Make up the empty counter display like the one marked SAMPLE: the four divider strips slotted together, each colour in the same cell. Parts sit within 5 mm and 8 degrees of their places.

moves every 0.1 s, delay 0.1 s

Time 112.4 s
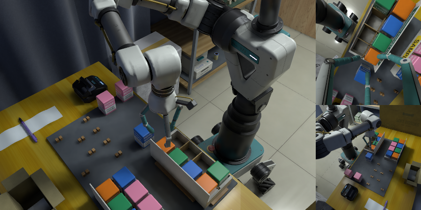C549 R502670375502600500425501434061t500465699i534518699m466517700e460584450

R467496565m501501500
R466499567t500499500
R465501567501500501500
R466501567e510522584
R465502567e516525581
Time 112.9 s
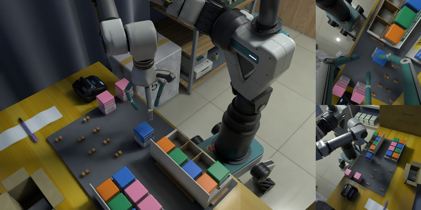C549 R489669400501600499425501434062t500463700i533519699m467519700e458589481

R466502566e521527581
R466502566501500501500e526530579
R466502566e531532575
R468501563e533532568
R470501558
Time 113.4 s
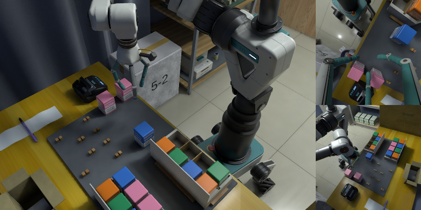C549 R475670426501600499425500434062t500463700i533519699m467519700e466599512

R476500547
R482500536
R489500522
hold
hold
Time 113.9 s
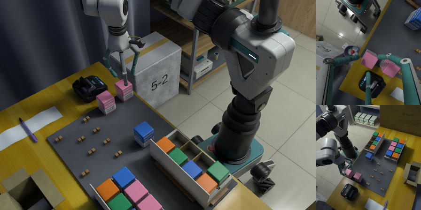C549 R466671442501600500425500434062t500463700i533519699m467519700e476608529

hold
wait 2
R502504500t500496500i503502500m498502500
R502511500
R502517500
R502520500
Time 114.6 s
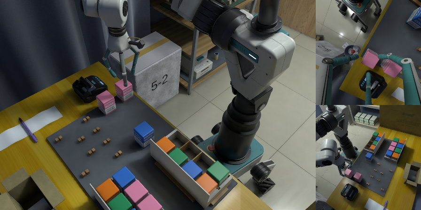C549 R466673443500600500425500434068t500459700i535520699m466520700e477609530

R502519500m499500500
R502516500
hold
hold
R501501499
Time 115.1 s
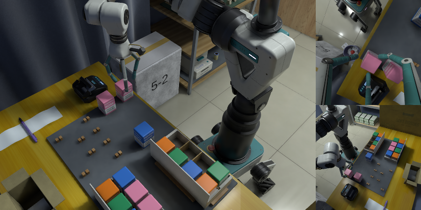C549 R466680443500600500425501434069t500459700i536520699m465520700e477611530

hold
hold
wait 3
Rt500506500i495498500m505497500
Rt500511500i490495500m510494500
Rt500512500i490494500m511494500
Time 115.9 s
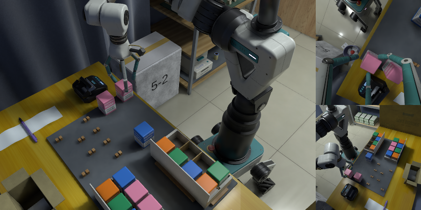C549 R466680443500600500425500434063t500462700i533519699m467519700e477611530

Rt500512500i501500500m501500500
Rt500512500i501502500
Rt500502499i493497499m507497498
Rt500501498i488494498m512493497
hold
